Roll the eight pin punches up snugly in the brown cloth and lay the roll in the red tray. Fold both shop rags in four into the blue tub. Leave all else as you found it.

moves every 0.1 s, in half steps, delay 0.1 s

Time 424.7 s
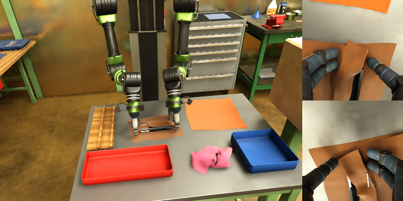C533 R477677454500600498492502600048t500467645i512532647m488532647e446646550 L524677461500600498513498401048t500533645i512468647m488468646e542649559

hold
hold
hold
R496500500504500500500 L500500502504500500500
R494500501506500499500 L502500502508500499500t500498500i500503500m500503500
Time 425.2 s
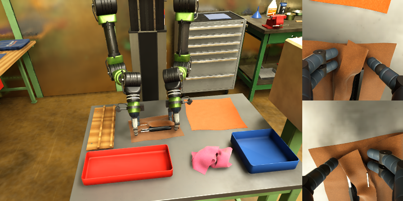C533 R477677454500600498492502600048t500467645i512532647m488532647e446646550 L524677461500600498513498401048t500533645i512468647m488468646e542649559

R494500501506500499500t500507499i500495499m500495499 Lt500494499i500505499m500505499
R498500502t500516496i500488498m500488498 Lt500498500i500502500m500502500
Rt500524492i500481495m500481495 Lt500493498i500506499m500505499
Rt500517495i500485497m500485497 Lt500501500i500499500m500500501
Rt500507499i500493499m500493499 Lt500500501i500501501m500502501
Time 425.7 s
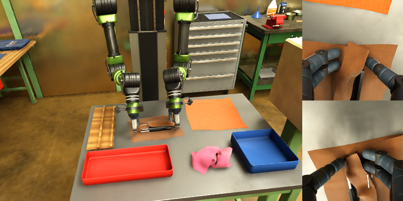C533 R477677453500600501492499600022t500482642i512521644m488521644e446645548 L524677461500600502513502401040t500528645i512472646m488471646e542649557

Rt500497502i500501501m500501501 Lt500496500i500504500m500504500
Rt500488505i500509503m500508503 Lt500488497i500510498m500509498
Rt500484505i500512503m500512503 Lt500501500i500499500m500501500
Rt500487503i500510502 Li500497500m500498500
Rm500506501 Li500495501
